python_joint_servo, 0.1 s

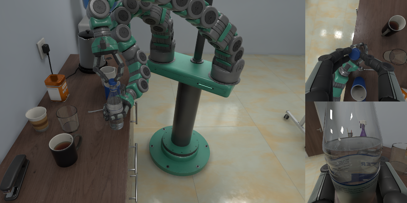R joints -16 15 24 36 -25 -31 54, 746 -57 89, 99 12 0, 12 -99 0, 0, tips 0 -10 143, 12 6 145, -12 6 144. L joints -21 17 -10 5 -16 35 162, 698 -72 237, 26 38 -89, 66 -74 -13, 21, tips 0 18 145, 12 -18 147, -12 -23 146. Camera 1179 397 635, -68 -40 -61, -53 85 4
right.servo_j([-0.287, 0.270, 0.421, 0.620, -0.434, -0.541, 0.938])
right.gripper.move(0.000)
right.move_thumb(0.000, -0.010, 0.143)
right.move_index(0.012, 0.006, 0.145)
right.move_middle(-0.012, 0.006, 0.144)
left.servo_j([-0.369, 0.302, -0.172, 0.096, -0.283, 0.612, 2.833])
left.gripper.move(0.021)
left.move_thumb(0.000, 0.018, 0.145)
left.move_index(0.012, -0.018, 0.147)
left.move_middle(-0.012, -0.023, 0.146)

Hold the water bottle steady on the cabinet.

right.servo_j([-0.286, 0.273, 0.418, 0.620, -0.440, -0.545, 0.943])
right.move_thumb(0.000, -0.005, 0.141)
right.move_index(0.012, 0.004, 0.144)
right.move_middle(-0.012, 0.003, 0.143)
left.servo_j([-0.366, 0.302, -0.171, 0.097, -0.284, 0.609, 2.832])
left.gripper.move(0.006)
left.move_thumb(0.000, 0.013, 0.143)
left.move_index(0.012, -0.012, 0.145)
left.move_middle(-0.012, -0.020, 0.145)
